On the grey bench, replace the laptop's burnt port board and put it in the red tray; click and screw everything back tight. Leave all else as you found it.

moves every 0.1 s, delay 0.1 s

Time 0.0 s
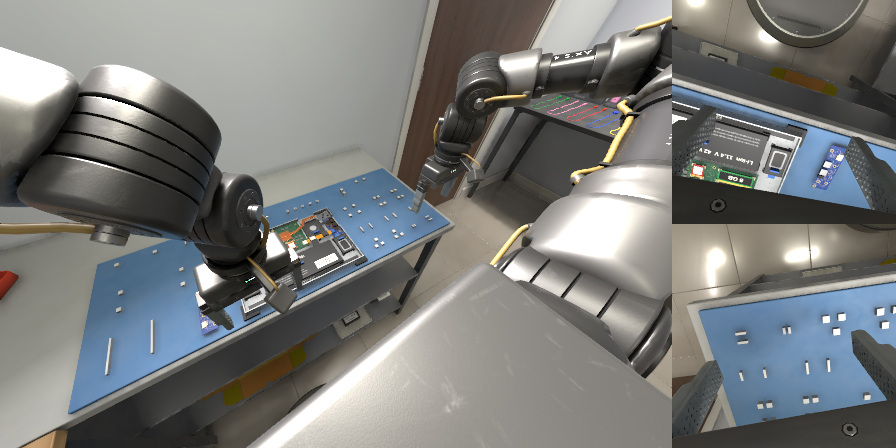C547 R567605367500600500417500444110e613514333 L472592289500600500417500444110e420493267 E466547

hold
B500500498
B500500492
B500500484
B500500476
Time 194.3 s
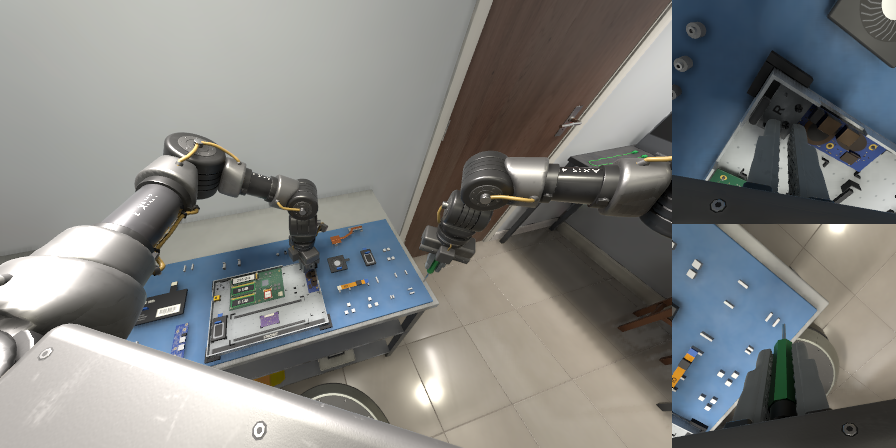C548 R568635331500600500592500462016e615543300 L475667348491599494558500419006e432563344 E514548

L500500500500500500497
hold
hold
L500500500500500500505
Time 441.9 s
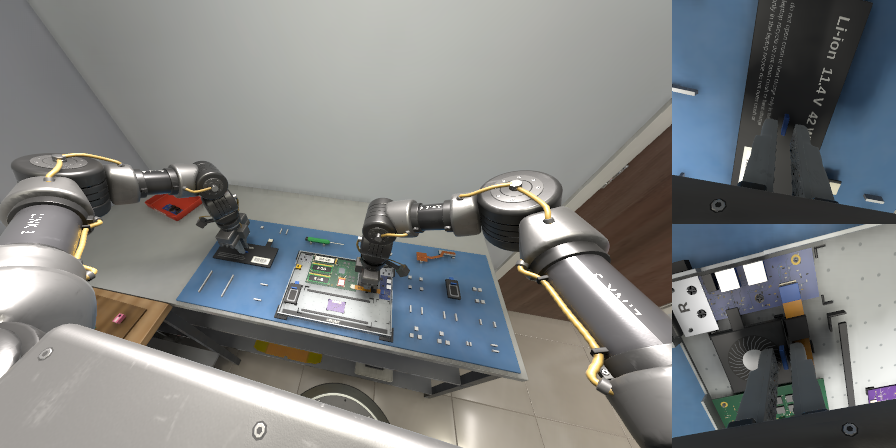C548 R527666334500600500481500402013e574563313 L421661365500600500520500598013e384562326 E514548

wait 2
R500494500
R501487500
R506478502500499500500
R514473505500497500500
R530479513500494500500
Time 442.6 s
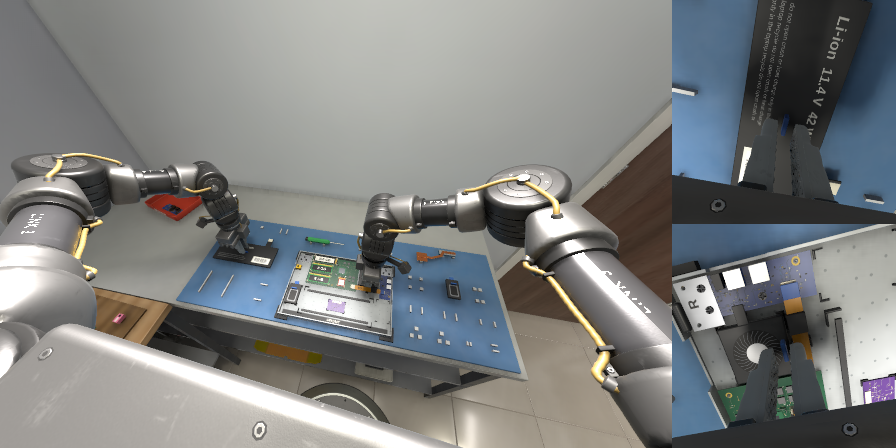C548 R528661334500600500481500402013e575559313 L421662365500600500520500598013e385562326 E514548

R544491518500492500500
R552500521500491500500
R553500522500490500500e528491495
R551500521500490500500
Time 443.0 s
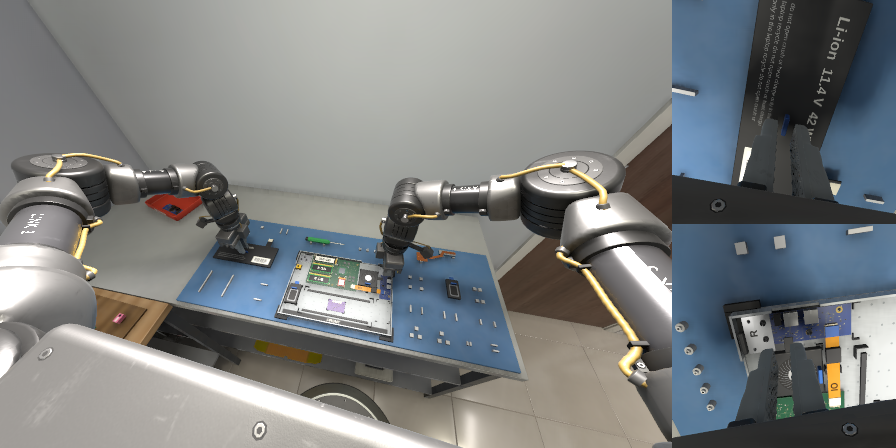C548 R544655341500600500492500400013e587554312 L421662365500600500520500598013e384562326 E514548

R551500522500490500500
R552500522500490500500
R553500522500490500500e519503495
R552500521500490500500e516507494
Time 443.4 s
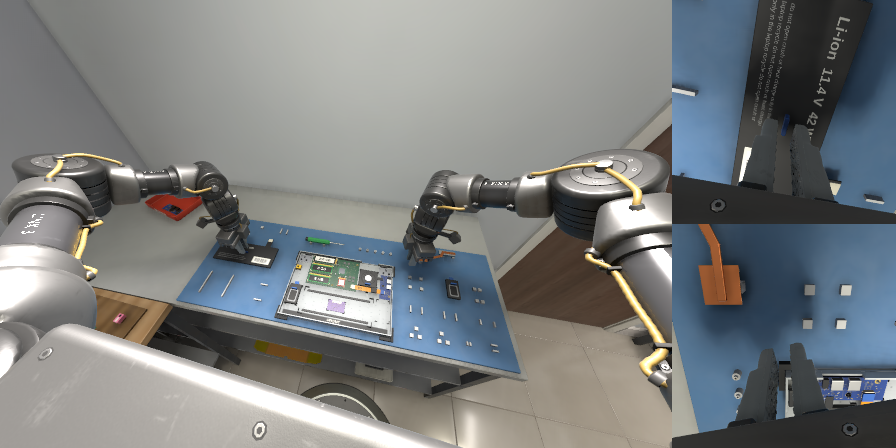C548 R565656350500600499507500400013e596552309 L421662365500600500520500598013e385562326 E514548

R549501520501490500500e513510495
R540507517501492499500e505514498 Le500500500
R529514512500495499500e498519499
R514517506500497500500e498520499
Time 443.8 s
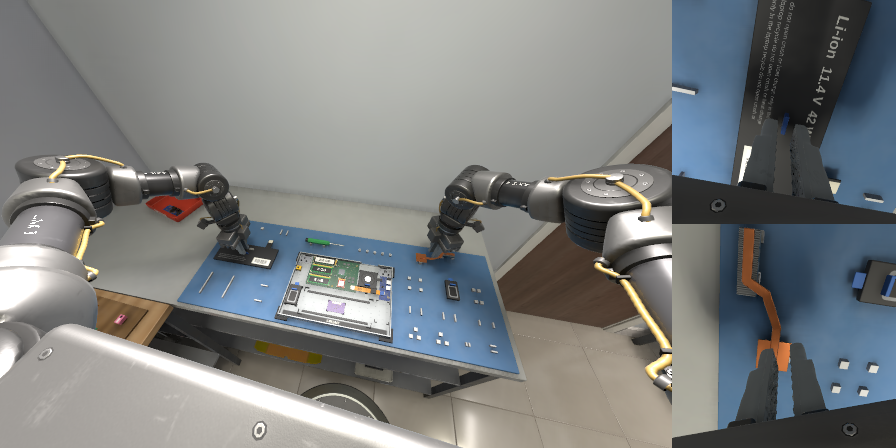C548 R585658359499600500520500402013e601557307 L421663365500600500520500598013e385563326 E514548

R504512503e498512501
R500509499e499508500
hold
hold
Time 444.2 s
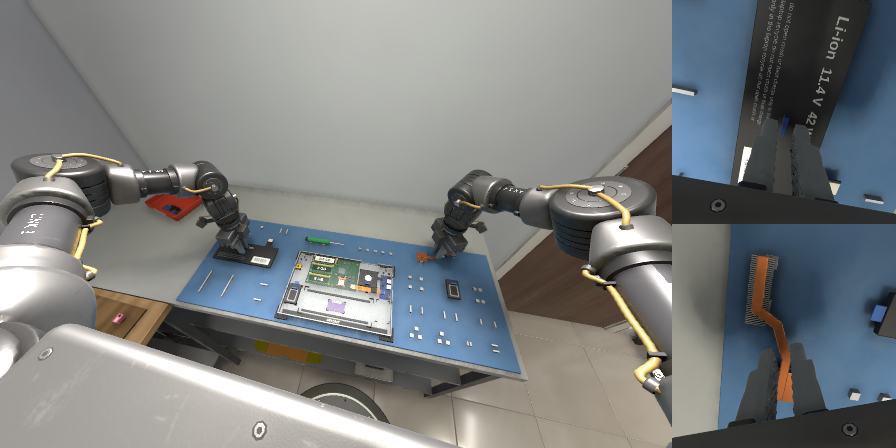C548 R589662360499600500523500403013e600561307 L421661365500600500520500598013e384562326 E514548

hold
hold
R500503500
R500506500500499499500
R499509500
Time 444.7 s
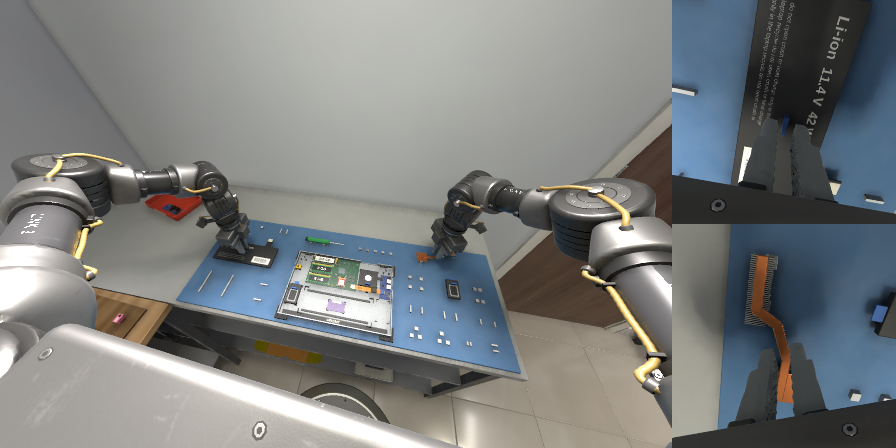C548 R589663360500600500522500403013e600562307 L421662365500600500520500598013e384562326 E514548

R499509500
R500507500
R501504500
R500502500
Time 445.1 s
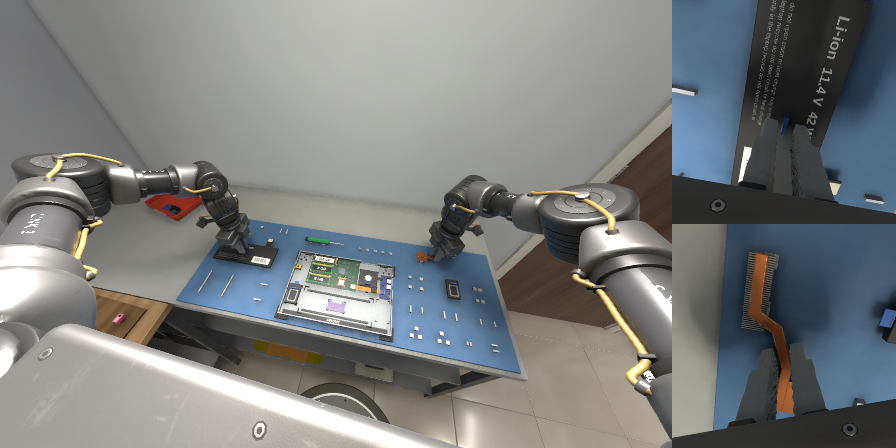C548 R589666360500600500523500403013e598565308 L421662365500600500520500598013e384562326 E514548

hold
hold
R500500500500500500487
hold
hold
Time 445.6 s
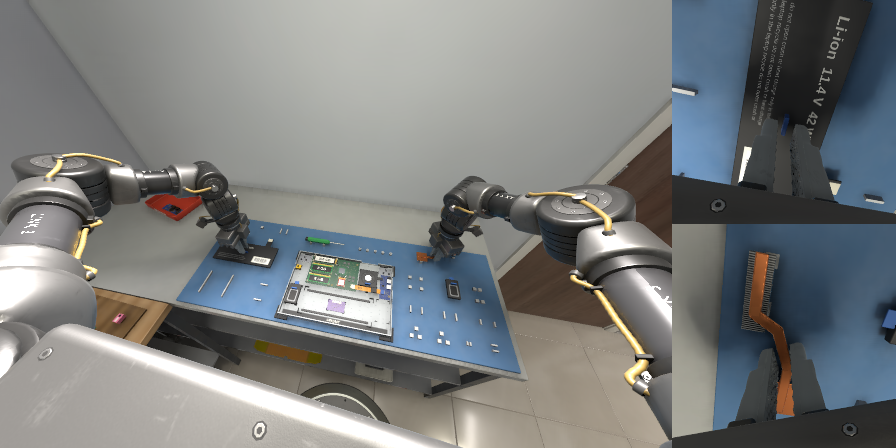C548 R589667360500600500523500403013e598565308 L421662365500600500520500598013e384562326 E514548

hold
hold
hold
R501494499
R500487499
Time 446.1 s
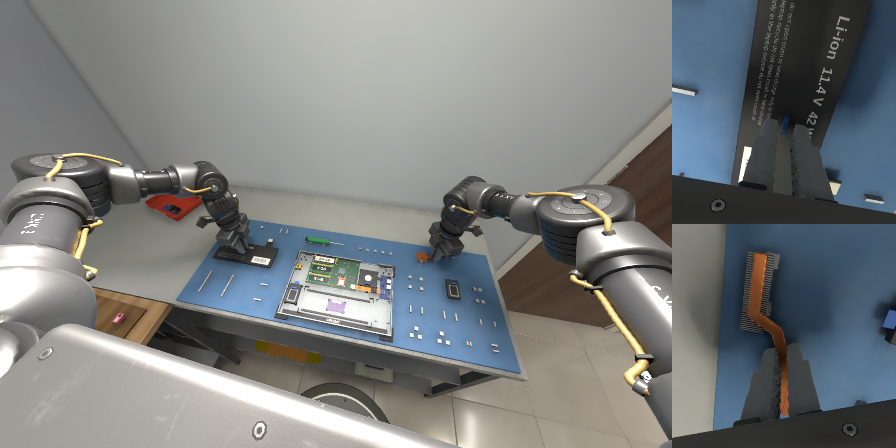C548 R588667360500600500523500403008e598565308 L421662365500600500520500598013e384562326 E514548

R496477499
R489471498
R472477494
R455488491
